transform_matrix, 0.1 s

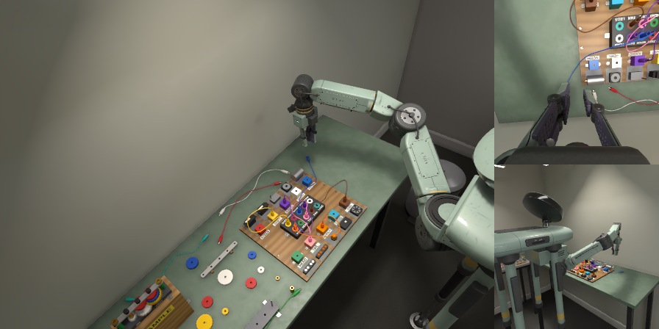R 781 -98 194, -11 2 -99, 10 99 0, 24. Base. Camera 208 680 1129, 53 -42 -73, -72 -68 -14
matrix: -0.989 0.103 -0.106 0.781 0.102 0.995 0.015 -0.098 0.107 0.004 -0.994 0.194; gripper: 0.024
base: 0.000 0.000 0.000

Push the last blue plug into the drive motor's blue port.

matrix: -0.895 0.445 -0.034 0.803 0.445 0.895 0.012 -0.138 0.036 -0.004 -0.999 0.152
